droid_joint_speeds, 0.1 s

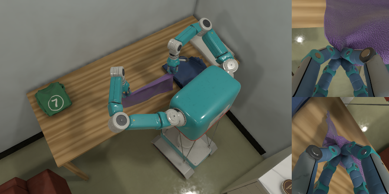R joints 109 36 -62 107 121 -89 12, 296 1 1047, -17 14 -98, 6 99 13, 5, tips 0 -8 123, 10 0 123, 0 10 123, -7 0 123. L joints 113 87 -89 108 -55 102 -12, 368 347 1048, -20 -2 -98, 54 -83 -10, 3, tips 0 9 122, 8 0 123, 0 -7 122, -9 0 121. Torso joints 353. Base. Camera -245 728 2351, 35 -32 -88, -67 -74 0

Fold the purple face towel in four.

[0.02, 0.01, 0.03, -0.10, 0.03, -0.08, -0.08, 1.00, 0.000, 0.000, 0.000, 0.000, 0.000, 0.000, 0.000, 0.000, 0.000, 0.000, 0.000, 0.000, 0.03, -0.06, 0.03, -0.10, 0.02, 0.07, 0.00, 1.00, 0.000, 0.000, 0.000, 0.000, 0.000, 0.000, 0.000, 0.000, 0.000, 0.000, 0.000, 0.000, 0.000, 0.000, 0.000, 0.00]
